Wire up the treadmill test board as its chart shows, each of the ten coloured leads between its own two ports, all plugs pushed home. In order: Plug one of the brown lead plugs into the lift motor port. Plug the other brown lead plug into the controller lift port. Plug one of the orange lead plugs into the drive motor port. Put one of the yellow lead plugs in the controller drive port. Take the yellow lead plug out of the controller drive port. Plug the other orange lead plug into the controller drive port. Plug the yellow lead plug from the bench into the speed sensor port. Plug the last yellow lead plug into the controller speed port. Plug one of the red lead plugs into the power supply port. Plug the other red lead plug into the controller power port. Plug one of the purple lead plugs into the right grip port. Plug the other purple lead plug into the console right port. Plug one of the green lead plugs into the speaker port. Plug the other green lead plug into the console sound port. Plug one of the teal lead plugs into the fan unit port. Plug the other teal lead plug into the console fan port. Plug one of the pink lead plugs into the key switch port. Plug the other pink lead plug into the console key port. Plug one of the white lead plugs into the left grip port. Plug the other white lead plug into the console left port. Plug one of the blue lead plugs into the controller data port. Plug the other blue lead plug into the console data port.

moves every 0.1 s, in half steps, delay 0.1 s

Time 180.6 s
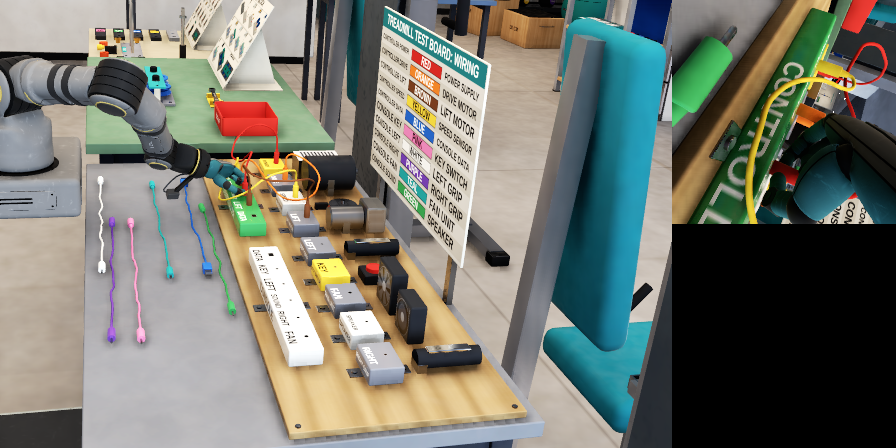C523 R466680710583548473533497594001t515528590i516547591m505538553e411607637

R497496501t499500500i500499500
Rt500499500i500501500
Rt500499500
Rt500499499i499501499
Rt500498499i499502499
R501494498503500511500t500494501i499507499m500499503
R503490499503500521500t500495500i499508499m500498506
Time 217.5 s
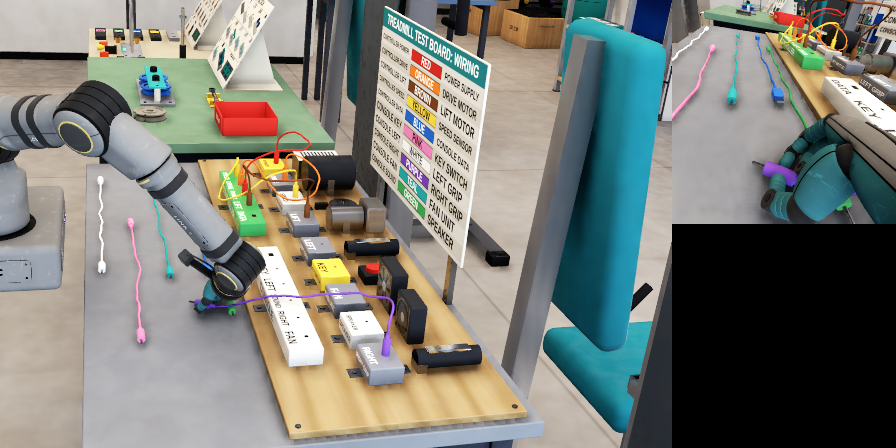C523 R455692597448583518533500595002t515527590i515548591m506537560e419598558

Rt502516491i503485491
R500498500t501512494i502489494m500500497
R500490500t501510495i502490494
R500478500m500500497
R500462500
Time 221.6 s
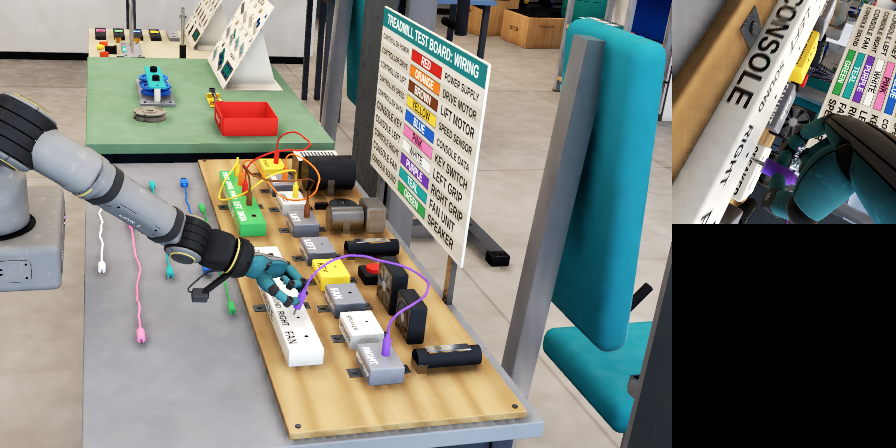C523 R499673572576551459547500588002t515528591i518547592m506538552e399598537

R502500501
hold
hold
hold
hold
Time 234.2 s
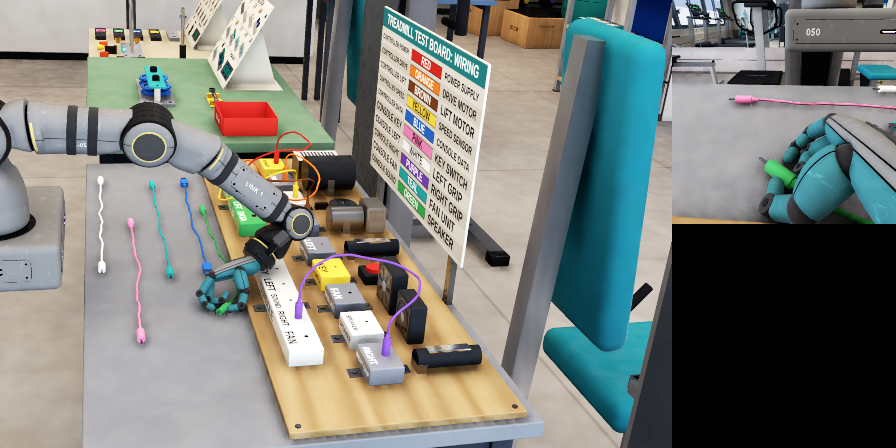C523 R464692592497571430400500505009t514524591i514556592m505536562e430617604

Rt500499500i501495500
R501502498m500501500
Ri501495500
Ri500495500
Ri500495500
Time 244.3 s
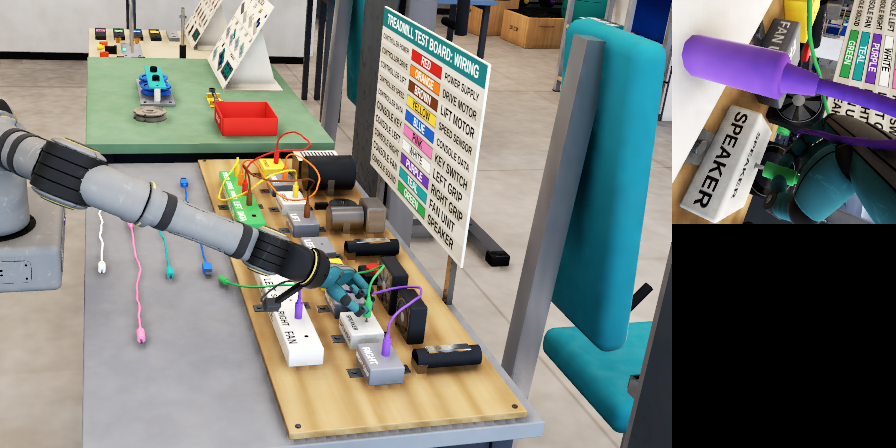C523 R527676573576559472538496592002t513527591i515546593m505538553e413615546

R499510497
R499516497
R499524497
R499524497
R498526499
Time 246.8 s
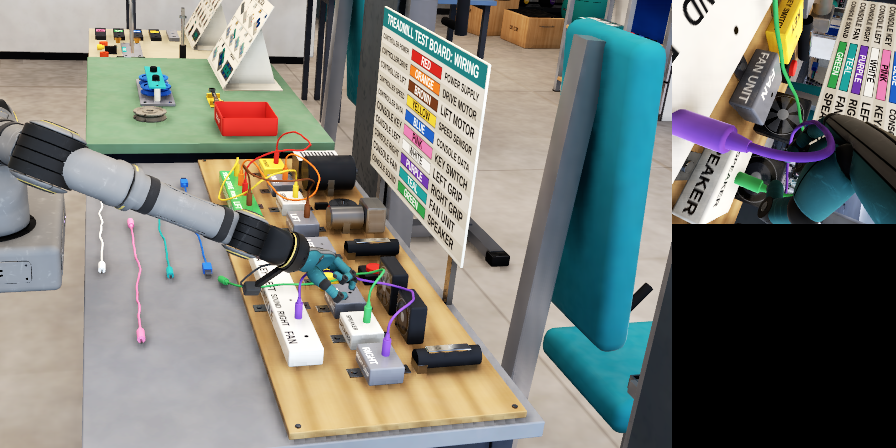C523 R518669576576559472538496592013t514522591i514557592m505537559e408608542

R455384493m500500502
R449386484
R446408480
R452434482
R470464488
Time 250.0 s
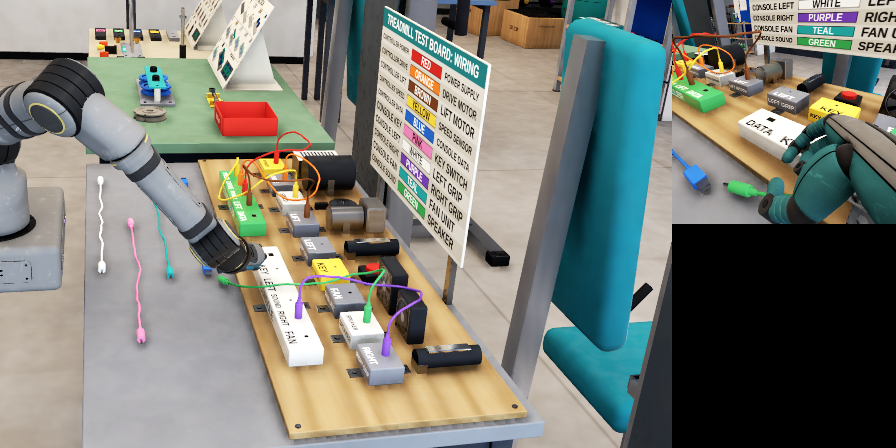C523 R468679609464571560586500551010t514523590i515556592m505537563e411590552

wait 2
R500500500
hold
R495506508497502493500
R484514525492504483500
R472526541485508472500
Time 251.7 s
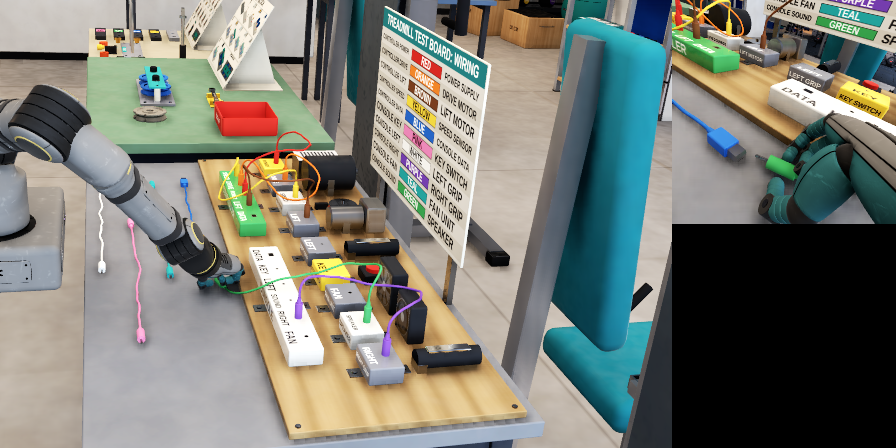C523 R459692618478585548588497547010t514523590i515556592m505537563e408597545

hold
hold
R500500500
hold
R500500500502500501500
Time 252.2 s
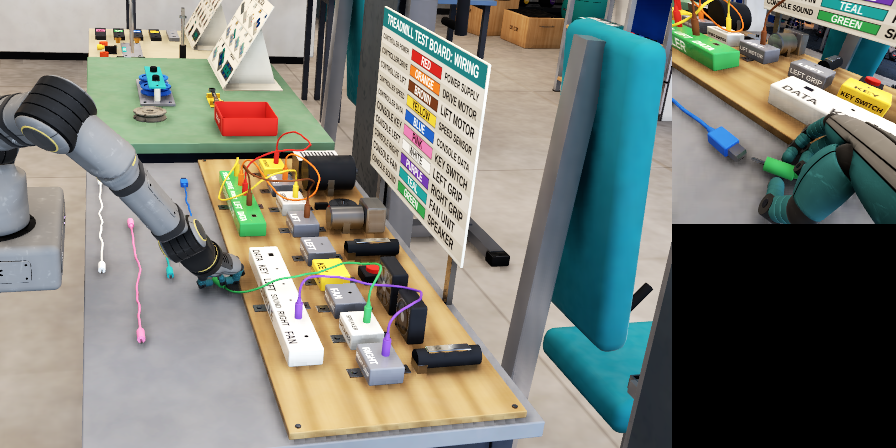C523 R459692618476585546589500547010t514523590i515556592m505537563e409594548

R500500500507496504500i499499499
R502502501514494509500
R503502502520490513500
R502504504525488516500i500500501
R502504504525488516500i500501501
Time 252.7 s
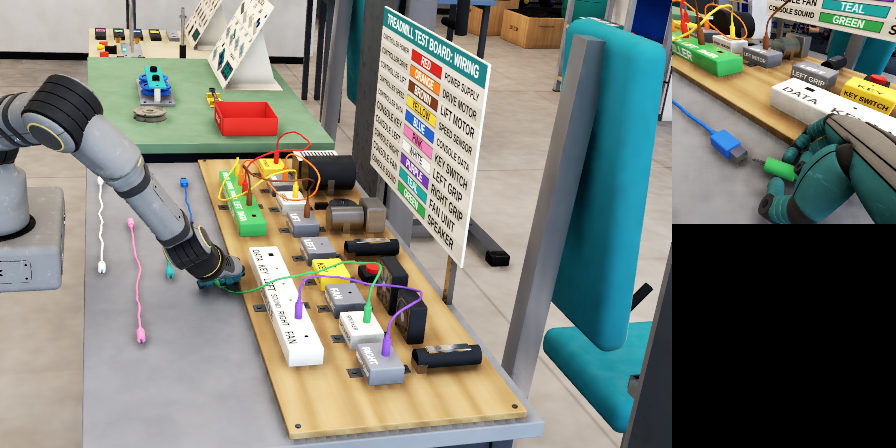C523 R459692618472582550587500549009t514523590i515555591m505536562e411595549

R502506504522488514500t500502500i500498500
R502506504515492510500t500505500i500495500
hold
R502506504i500495500
Ri500501500
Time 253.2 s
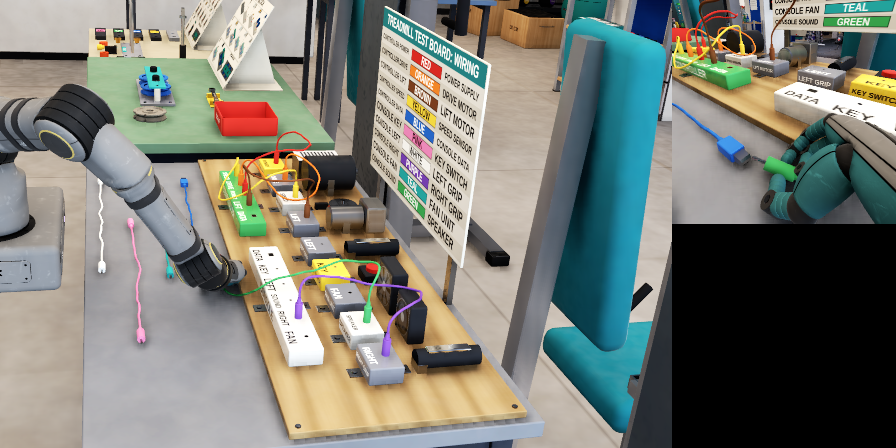C523 R458692619462571559583499555003t514527590i515551592m505535560e415598552

Rt500497500i500499499
Rt501505497i502491496m500501501
Rt502514492i503484490m500501499
Rt503520488i504481486m500500498
Ri503483488m500500497
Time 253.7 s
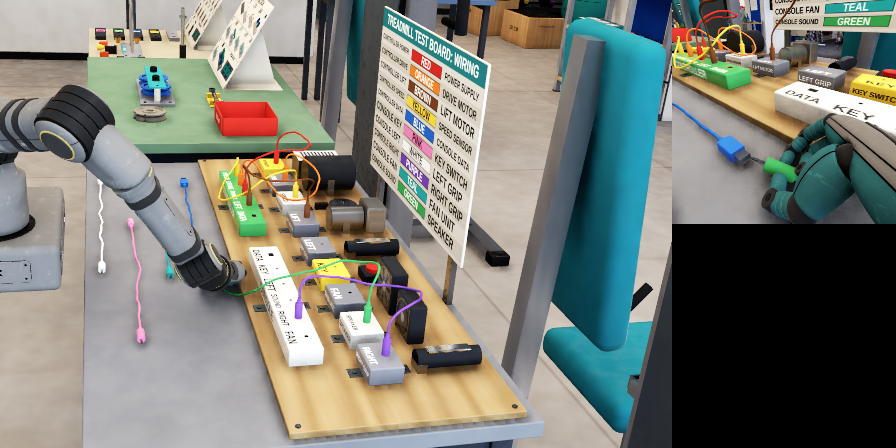C523 R458692619462571559583499555001t515528589i516548590m505536559e415598552

Rt503520488i503482488
Rm500500497
R502500501
R500492500m500501498
R500480500
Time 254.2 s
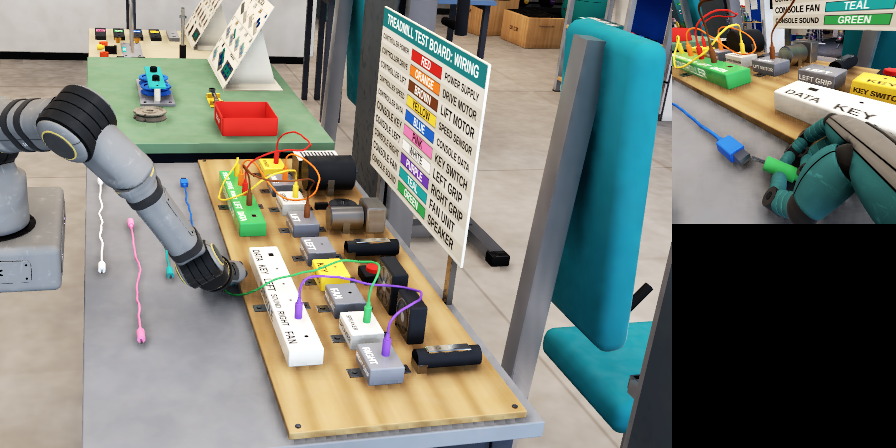C523 R459692619461571559583500555000t515529590i516548590m505535555e415599552

R500464500t503518489i504483489m500501499
R500452500t502514492i503486492m500501498
R500452500t502510495i502490495
R500460500t501508496i501492496
R502476501i502491496m500501499
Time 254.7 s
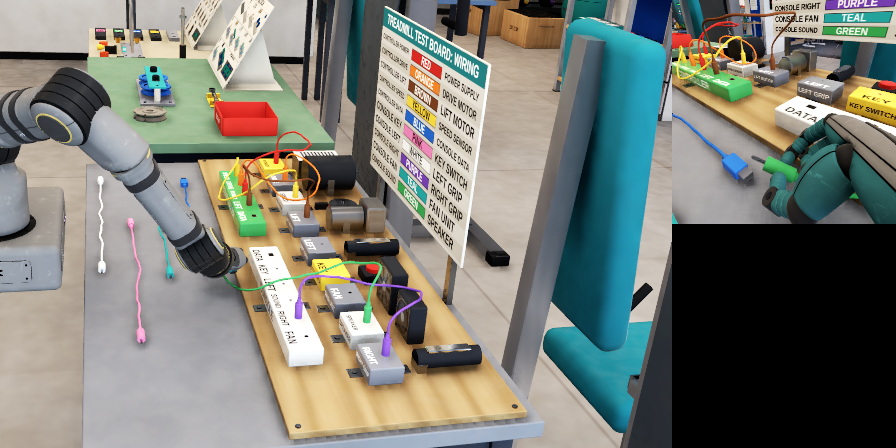C523 R458684619461571559583500555001t515529590i516548591m505537552e413593553

Rm500501500
hold
hold
hold
R502488497492498497500
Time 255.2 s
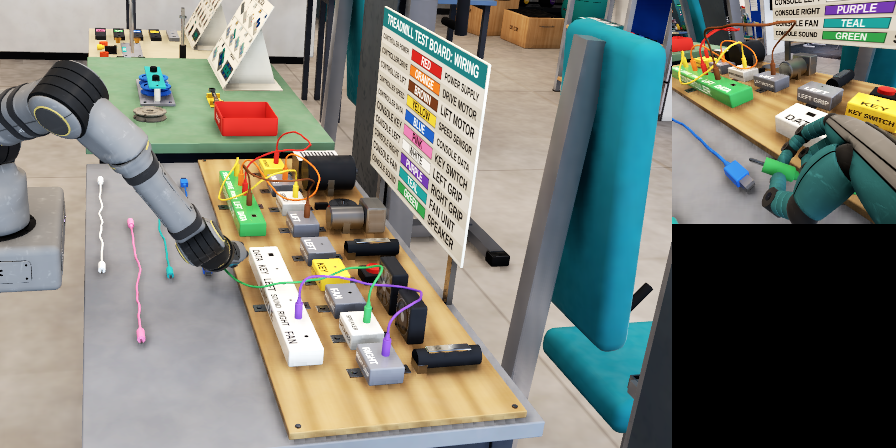C523 R459682619461571559583500555002t515528590i518548592m505538552e412590553

R506474494483496494500
R509452489466492486500
R512438489452488482500
R514426485438482475500t502511494i500489493
R514422485431478471500t503514492i501487491
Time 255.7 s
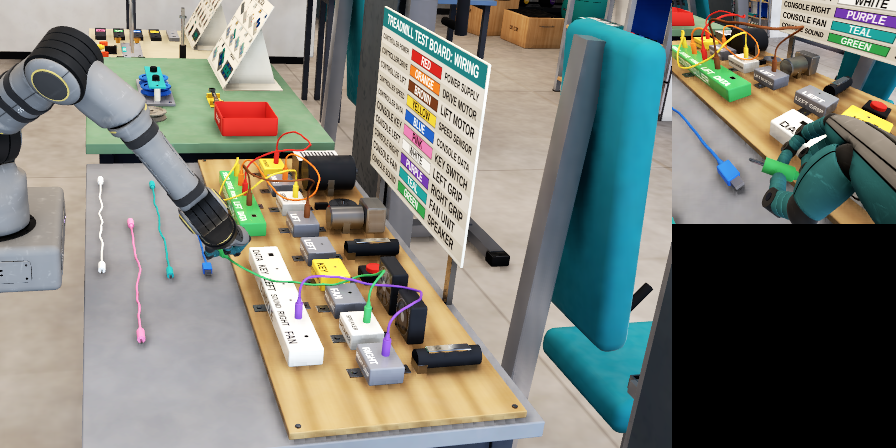C523 R460675617465584542581505559002t514528590i518548592m505538552e410580559

R517420485427474466500t503516491i501485490
R522424481429472462500t503517489i503484489
R531428473431470459500t503519488i504483488
R543434466435468457500t503520487i504482487
R558442456438468452500t502520488
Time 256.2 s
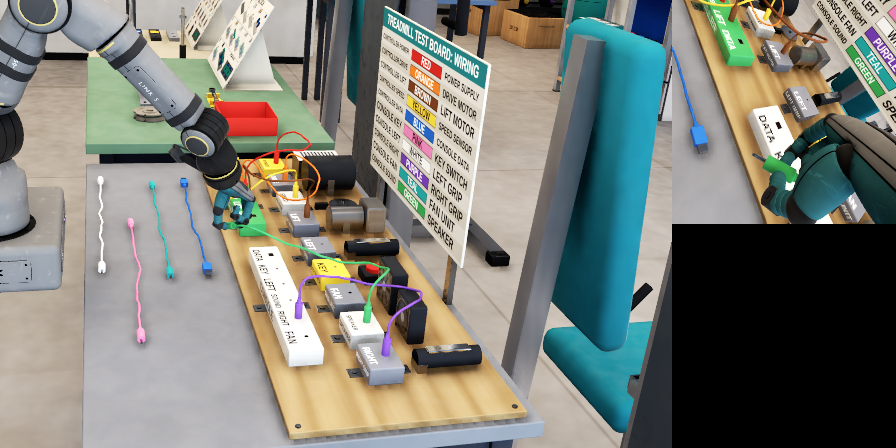C523 R465660611487599490572517568001t516529589i516548591m505538552e397560582

R572452449443466448500
R579470441449464442500
R576490435457462437500
R564516429464464433500
R548536424471466430500
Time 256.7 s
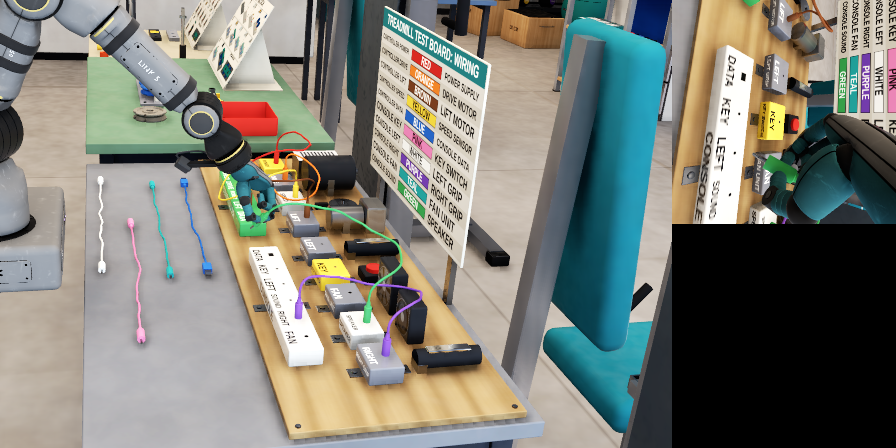C523 R480652600527587458562518577001t515529589i515548591m505538552e393557588

R536554428478470430500
R530564441485474434500
R532570461493480448500
R535572477496488465500
R537566490498494480500
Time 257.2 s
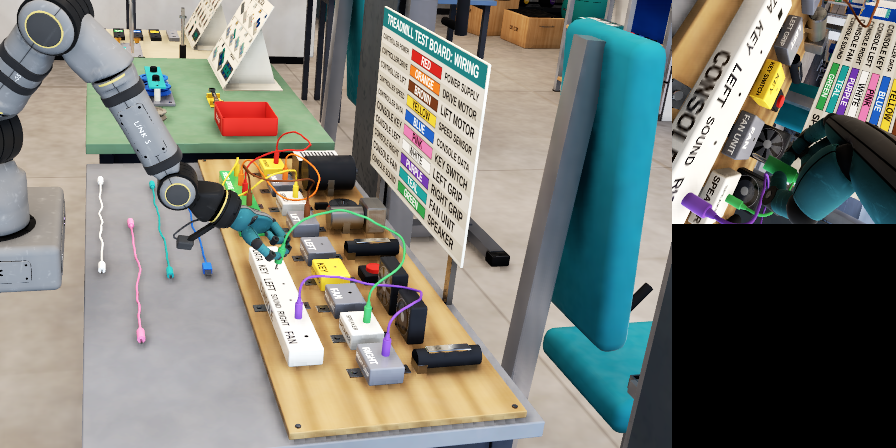C523 R490661587570557457550504587001t515529589i515548591m505538552e403566574

R532558499
R519544503
R510530504t502516491i503485490
R502516501t502512494i503488493m500500499
Rt501508496i501492496
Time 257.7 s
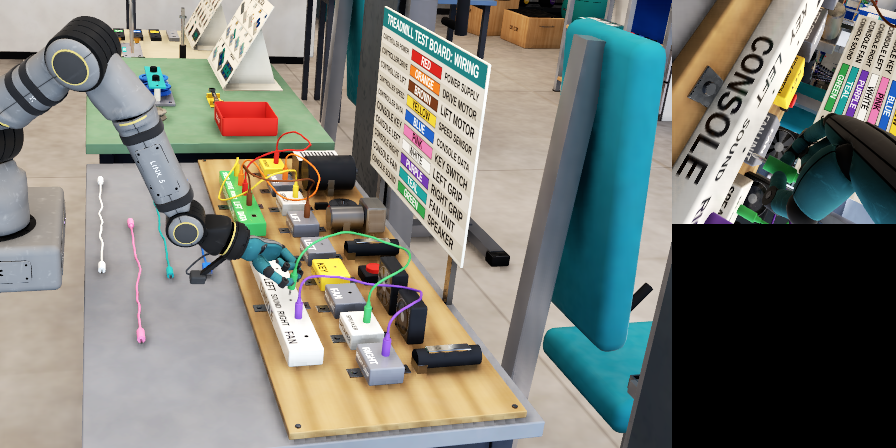C523 R496673587576550459547500588001t515529589i516548591m505538552e414578570

hold
Rm500500501
hold
hold
R503504502497500493500
R503508502495500490500
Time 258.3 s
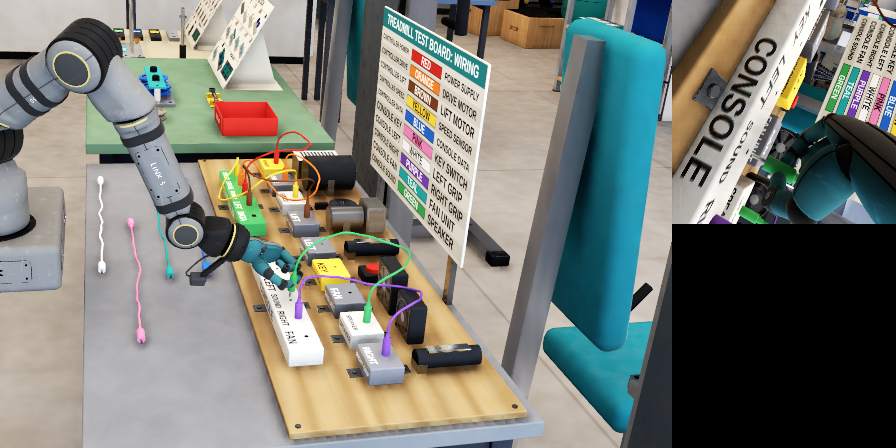C523 R496673586576550459548500588002t515528590i515548591m505538552e414578570

R503512502
R500514500
R497512498498500499500
R494510498
hold
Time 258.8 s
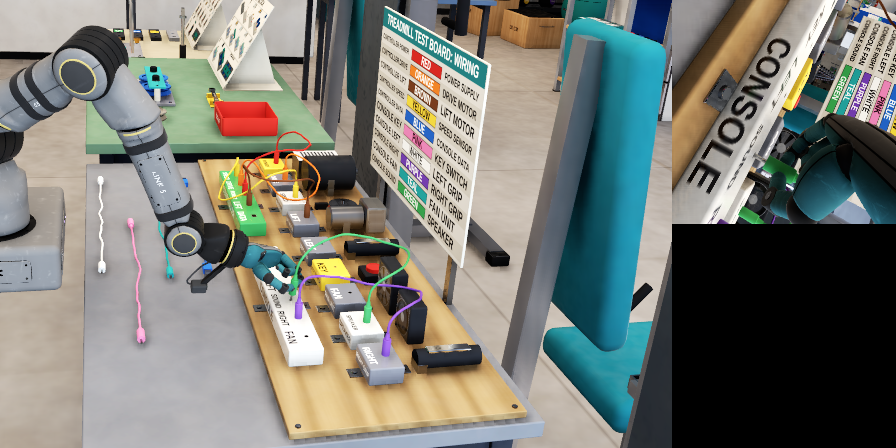C523 R497675587578545458548500588002t515528590i515548591m505538553e416581570

Rt501510496i502490494
Rt502512494i503488492
Rt502514493i503486491
Rt503516491i504484489
Rt503518490i504483488
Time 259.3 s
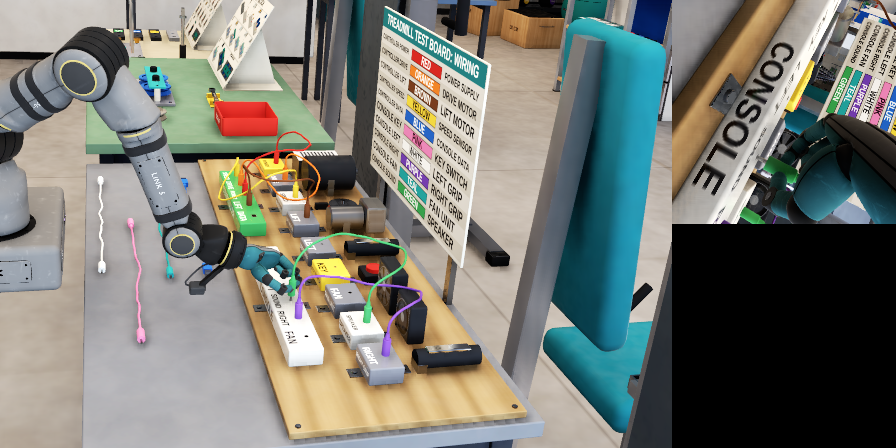C523 R496676587579545458547500588002t515529589i515548591m505538553e417581570

R498506499t503519488i504481486
R498510499t503520488i505480486
R498516499
R497522498
R497522498
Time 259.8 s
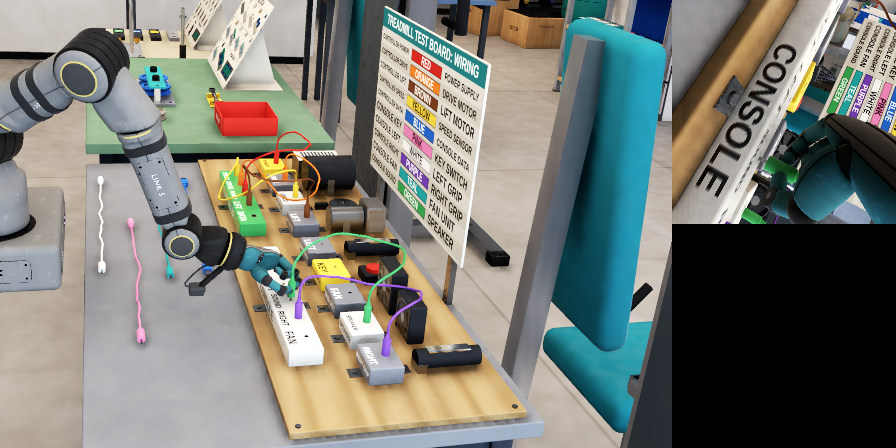C523 R496677587579545458547500588001t514529589i515548591m505538553e417582570

R497524498
R497522498
hold
R499510497
R499500497
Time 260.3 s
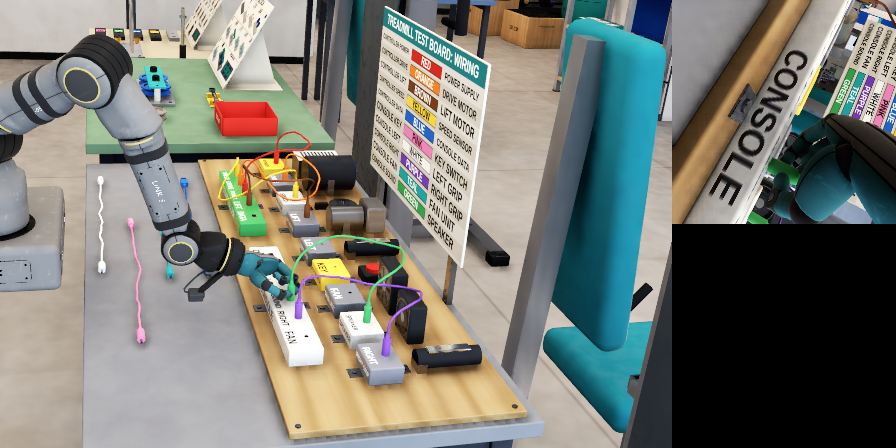C523 R496679587579545458547500588001t512530589i515548591m505538553e418584569

R501498498
hold
hold
hold
R498498499t502511495i502489494
R498496499t499500500i500499500
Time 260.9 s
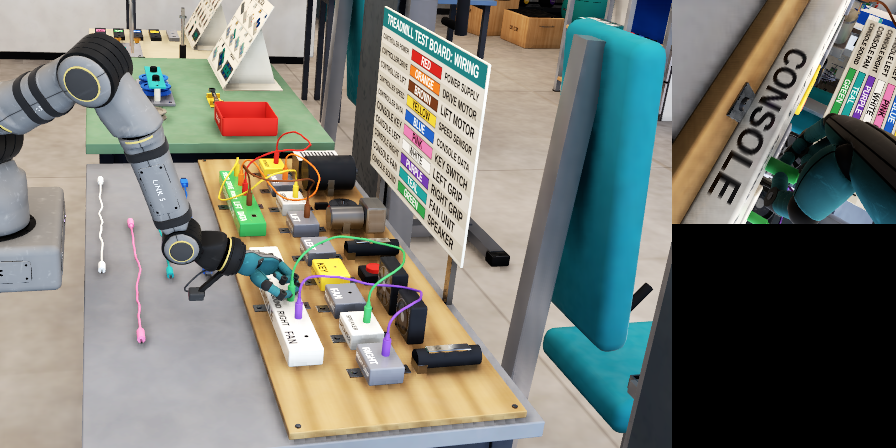C523 R496679587578545458547500588001t514529589i515548591m505538553e418583570

Rt500499500i499500500
Rt500498499i498501499
R496494502t500498499i499501499
R487488506t500498500i500502499
R470474510t500494501i499507499m500499504
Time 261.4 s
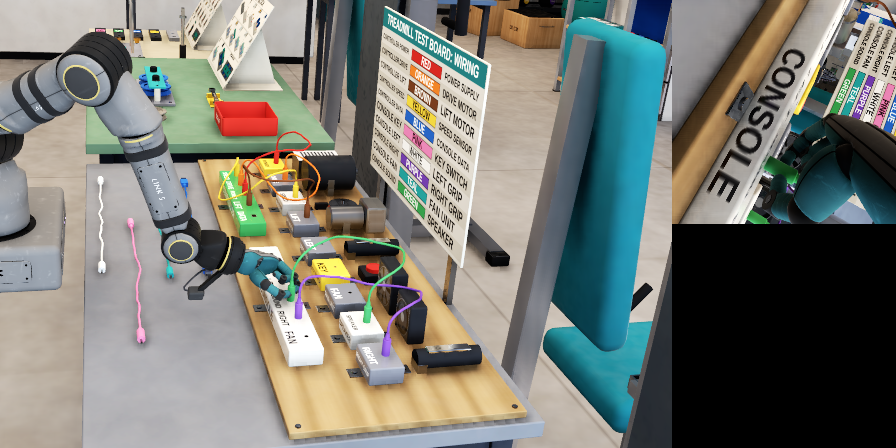C523 R495678587578545457548500588005t514527589i515551592m505538553e418583570

R454456509t500495501m500498506
R441432500t501497501m500498506e442432506
R437412491i500501500m500500505
R462400478m500500504
R498398473
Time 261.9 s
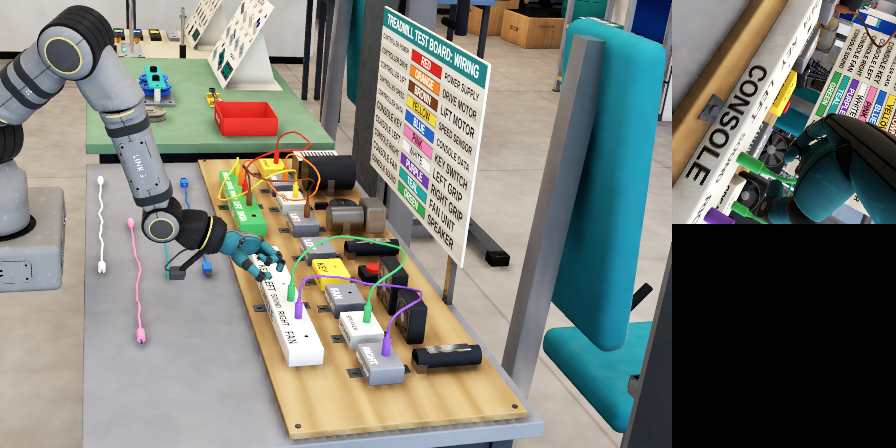C523 R486668587578545458547500588012t514522591i514557591m505536559e409572571

R543402466
R570408464
R572426468
R558444475
R535468486
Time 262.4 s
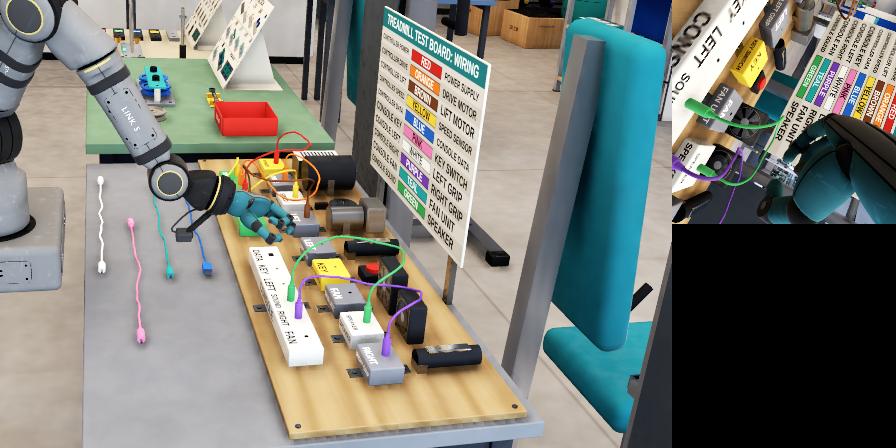C523 R493648581578545458547501588012t514522591i514557591m505536562e397562574

hold
hold
hold
hold
R495500516506502502500t500501499
R489500533514504504500t500504498i500497499m500500499
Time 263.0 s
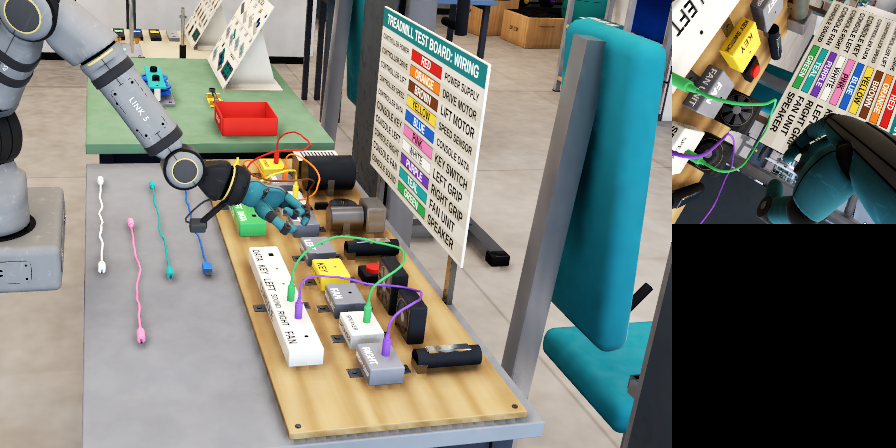C523 R497644580578545458547501588012t514522591i514557591m505536562e397562574

R479498567525508509500t500501500i500499500m500500501
R474496594536510513500t500504499i500496499m500500499
R473496622548512518500t501507498i501494498m500500497
R478494640555512521500t500499501i500501501m500501501
R490494652559510523500m500500502e508500521
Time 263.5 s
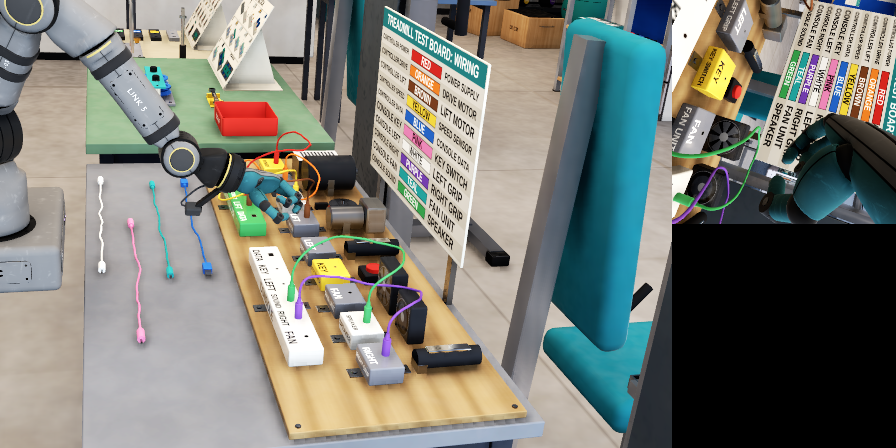C523 R492644594573558463553488584005t515526589i515553590m505536560e395560579

R496496656559506523500m500500502
R496498656556504523500m500500501
R489498653553502521500t500499500
R474498651549502519500
R461496648547500520500
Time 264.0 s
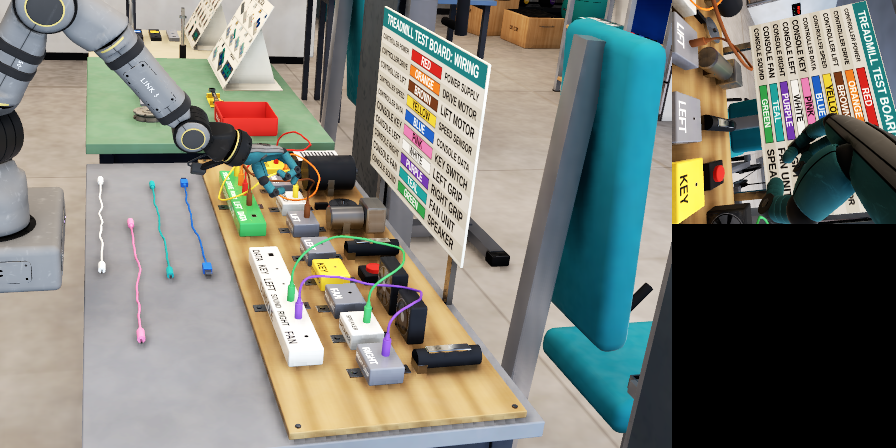C523 R490644626559579488561465571010t514523591i515556592m505536562e398561584

R446498646542500519500
R437498642539500520500e515506528
R425500637537500521500
R416502629534500521500
R408504624529502521500
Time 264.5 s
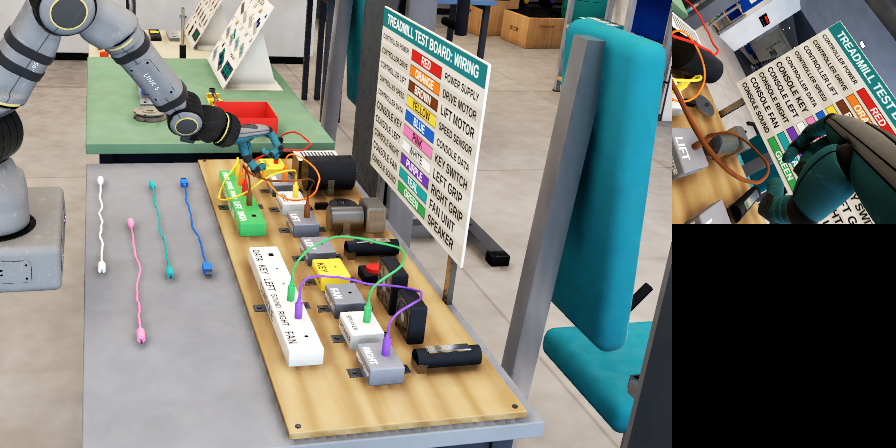C523 R478644658547587513568455558010t514523590i515556592m505536562e402562590

R399504619527502521500
R390506611526504523500
R383508604523504527500e502506539
R377508598522504528500
R374508591520504532500
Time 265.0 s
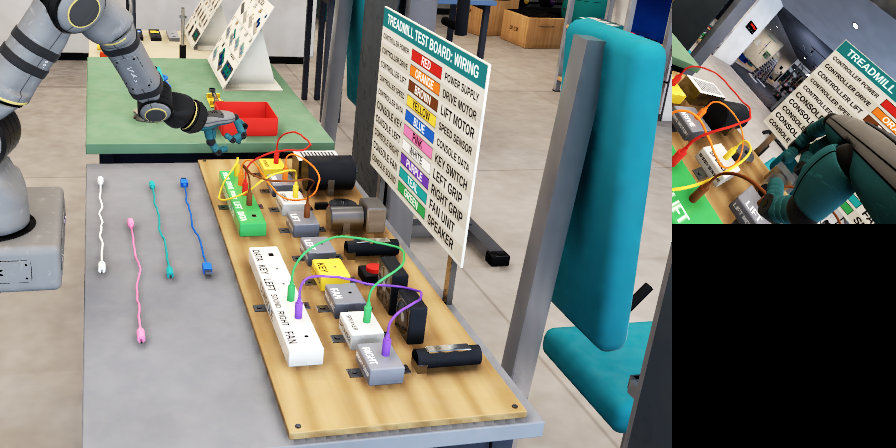C523 R456646683533589530576456547010t514523590i515556592m505536562e402563599

R373508590521506534500
R373510590522508537500
R383512596524508541500
R393516603526508545500e531544555
R413532601530508547500e545564559
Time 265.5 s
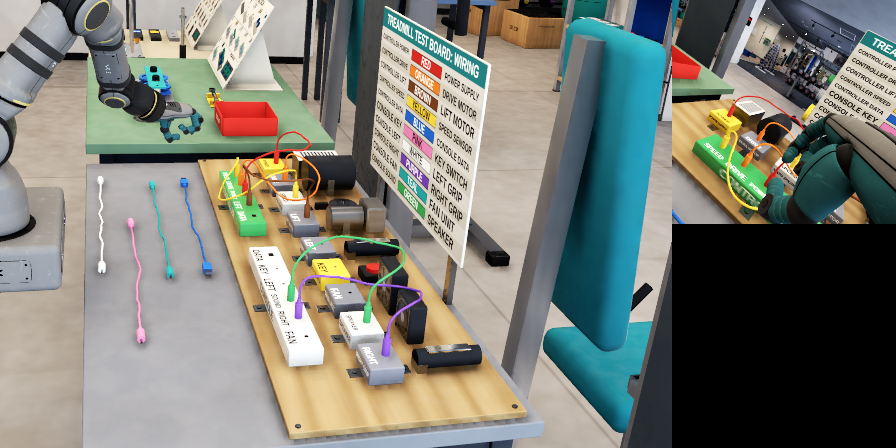C523 R429648703512589543588470538010t514523590i515556592m505536562e402566609

R429552597534510547500
R449584581535512546500
R461610565534512540500
R472626548527508529500
R477624537521506520500e532620551
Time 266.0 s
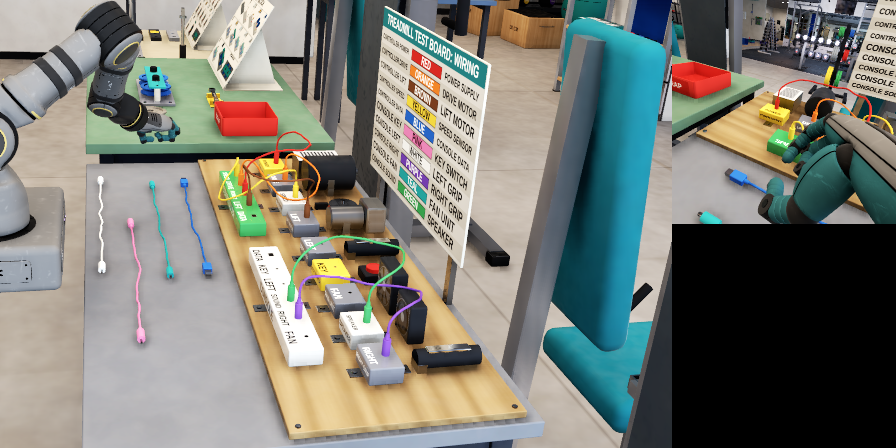C523 R413660723488578562596493526010t514523590i515556592m505536562e412583622

R484602525
R489574517
R497540508
R501518503
hold
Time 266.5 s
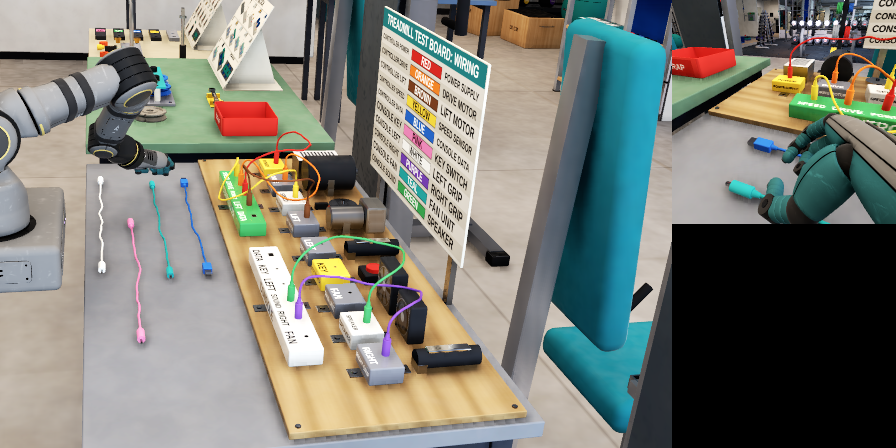C523 R409679729484571568597500523010t514523590i515556592m505536562e416601631

R501500498
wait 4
R502496497
hold
hold
hold
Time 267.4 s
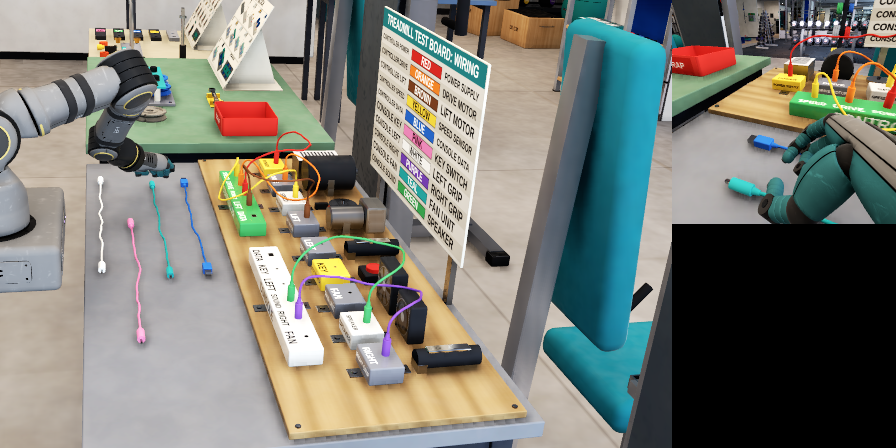C523 R409680729484571569597500523010t514523590i515556592m505536562e416601631

R499506509
R496514521
R491530537
R488540549
R488546549
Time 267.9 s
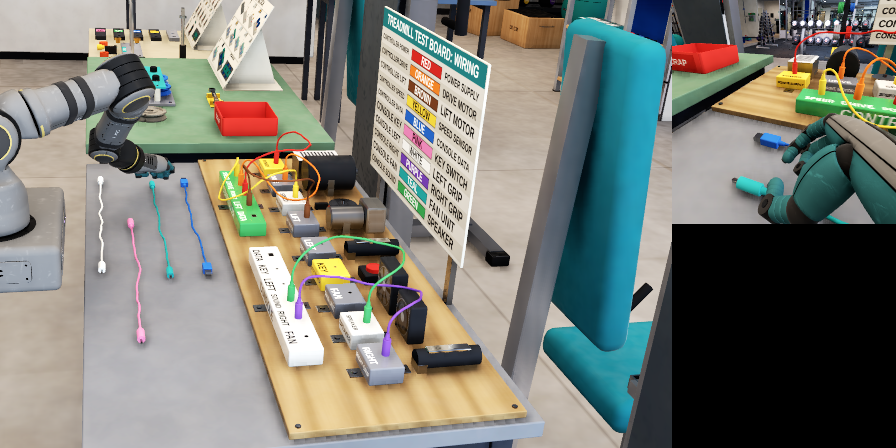C523 R408683733484571569597500523010t514523590i515556592m505536562e414604634

R489544543
R492534528
R497524517t500503500i500497500
R498516506t500505500i500495500
R499510502
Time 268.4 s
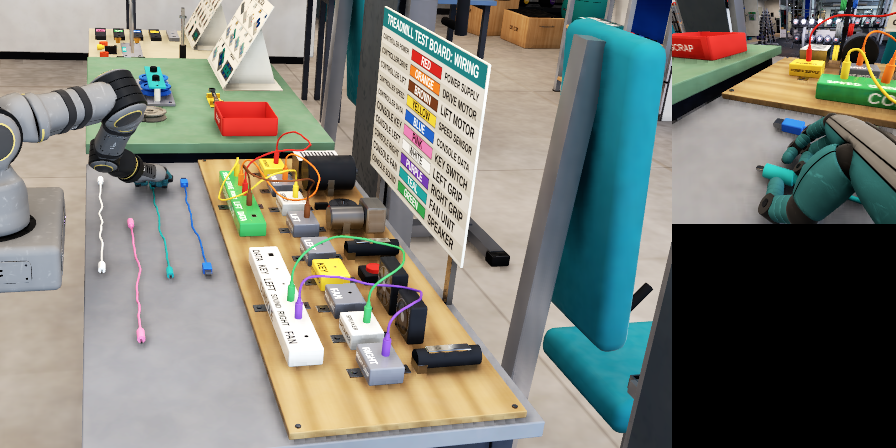C523 R406691741484571569597500523008t514524590i515555592m505536562e409613640

Ri501495500
Rt500497500i501495500
Ri501495500
Rt500502498i500497498
Rt502513493i502491493m500500498
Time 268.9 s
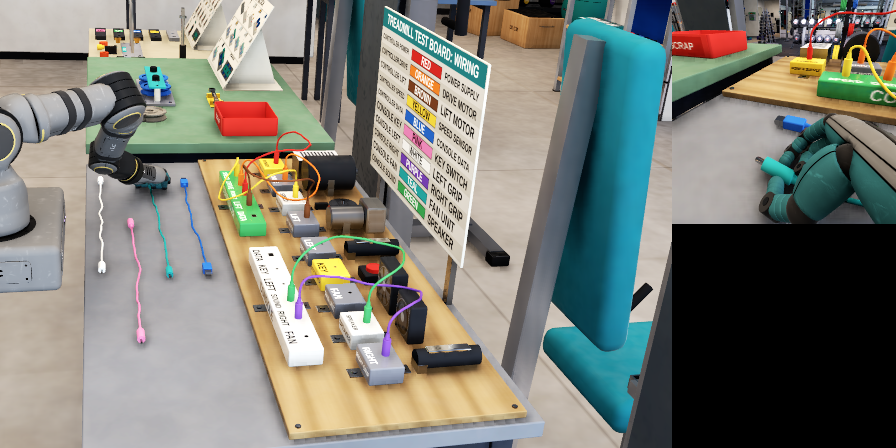C523 R406692741484571569597500523005t515525591i516549592m505536562e409614641

Rt502521488i503485488
Rt502521488i503484489m500500497
Rt502518491i502486491m500500497
Rt502514494i502488493
R503498499i502487493m500500497
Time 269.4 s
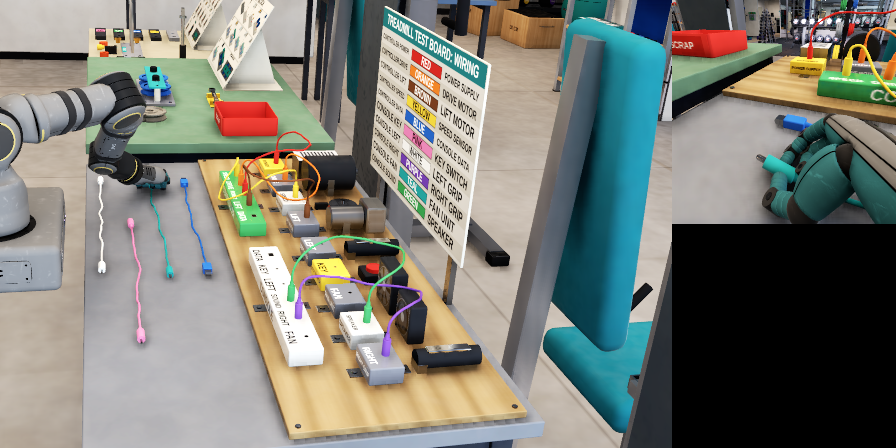C523 R406692741484571568597500523001t515529589i516548591m505537558e409614641

R501490498
R501478498t502512494i502488493m500500498
R501462498t501508496i501491495m500500498
R501450498m500500498
R500452500t502508497m500500498
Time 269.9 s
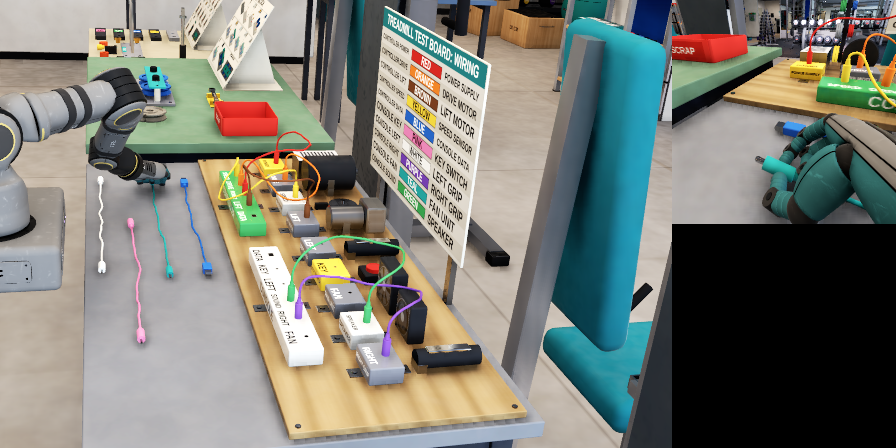C523 R406688741484571569597500523001t514528589i515548591m505537555e409612640

R500458500m500501498
R500474500e507492493
Re506498494
hold
hold
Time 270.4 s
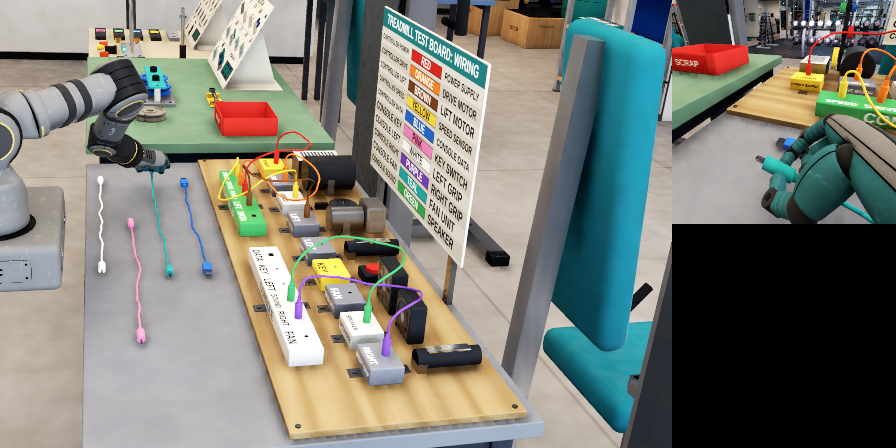C523 R406682741484571569597500523002t515528590i515548591m505538552e410607639

hold
R509488486498498499500
R519474474497496498500
R534452453494494494500
R550432435490492489500
R562414416485488483500
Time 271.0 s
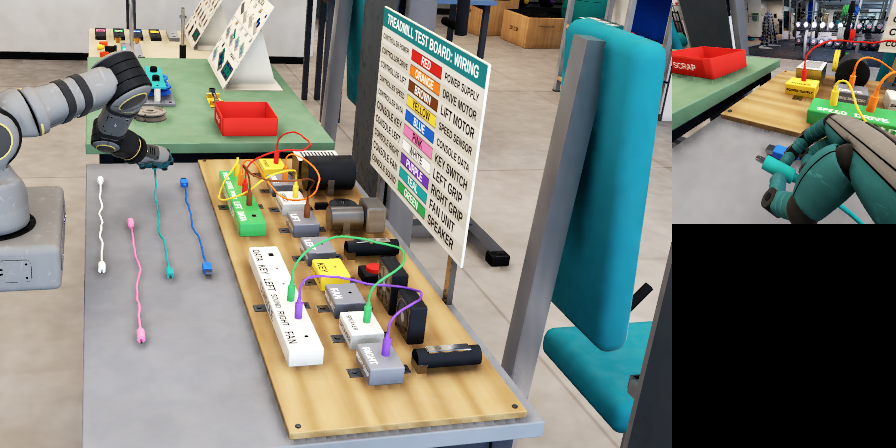C523 R410677736484573567597498526002t515528590i515548591m505538552e412603636

R571404405481486478500t501511495i502489494
R577402397478484475500t502514494i503488492
R580406392475484472500t503515492i503486490
R583416387471484470500t503517491i502484488e456392409
R585426383470484469500t503519489i504483487
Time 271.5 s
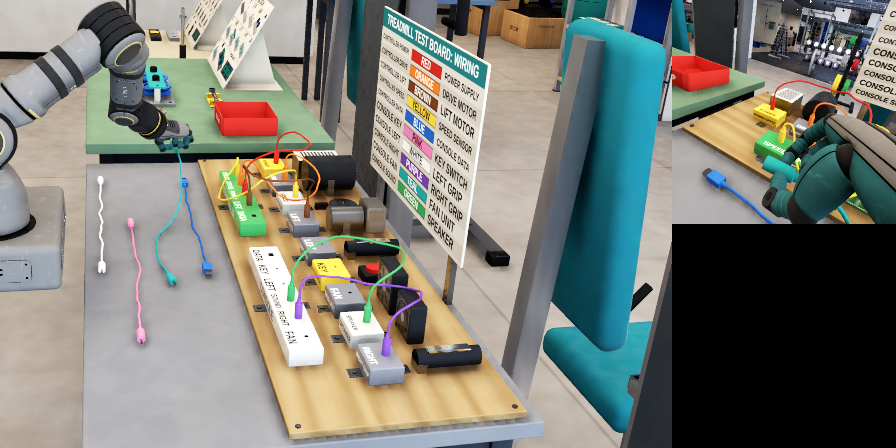C523 R425659716491583555592486536001t515529589i515547591m505538552e413580618

R590442379468486468500t503520488i504482486
R592454376468486468500
R598464375466488467500
R601472377466490467500
R604476379464490468500
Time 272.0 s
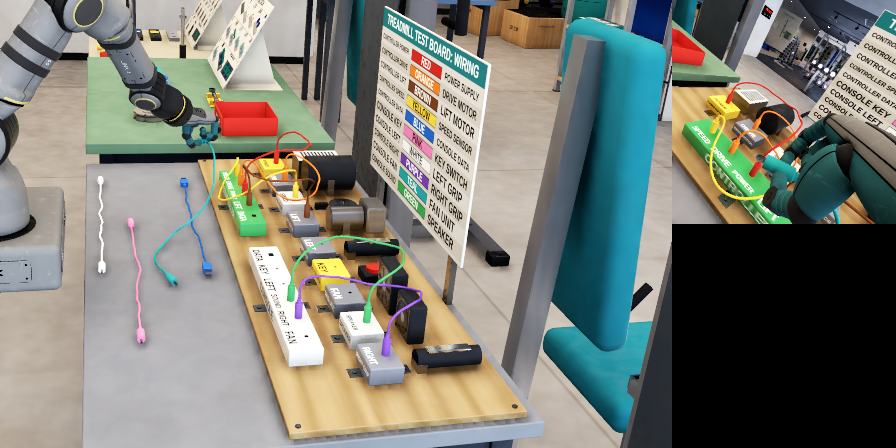C523 R444648691507594535583475550001t515529589i516548591m505538552e401563603

R606478380463492469500
R604478379461492468500
R603480378461492468500
R598482375458492469500
R593486372455492470500
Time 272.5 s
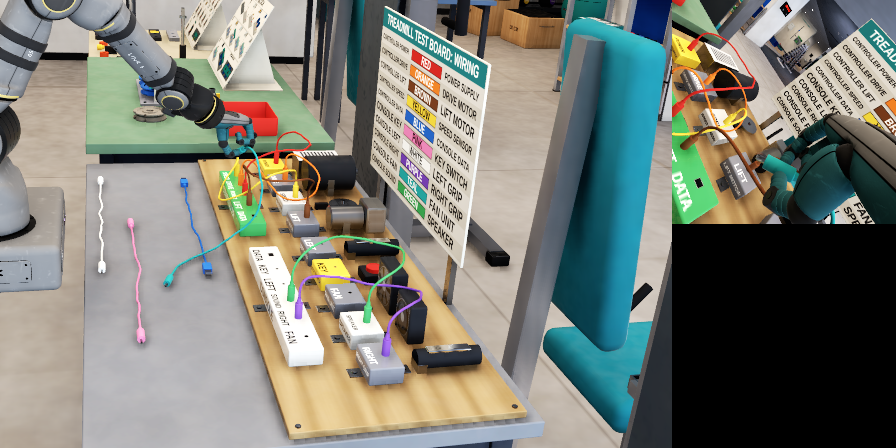C523 R467644665528595510573472562001t515529589i516548591m505538552e394558598

R586490367454492471500e502500475
R583496363453490470500e510504469
R582504362453488470500
R582508362453486470500
R585512365453486470500
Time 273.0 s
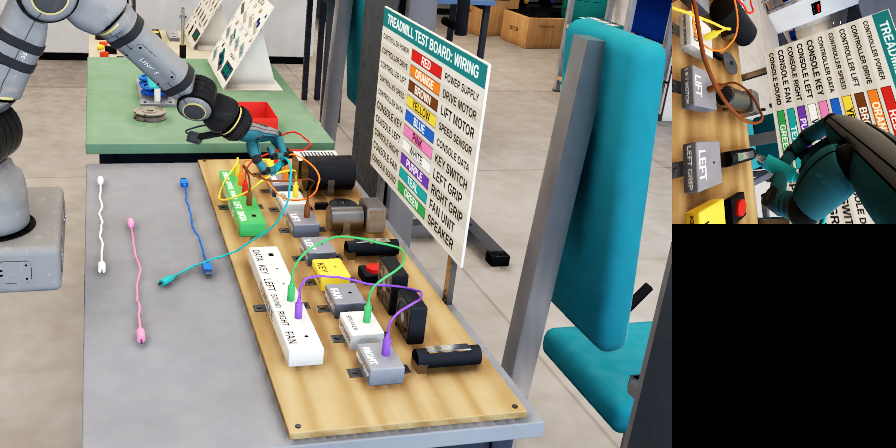C523 R486643637548586483562480575001t515529589i516548591m505538552e395558593

R587514366453486473500
R590514368455486474500
R592516369458486476500
R595520371466486479500
R593528374473488483500
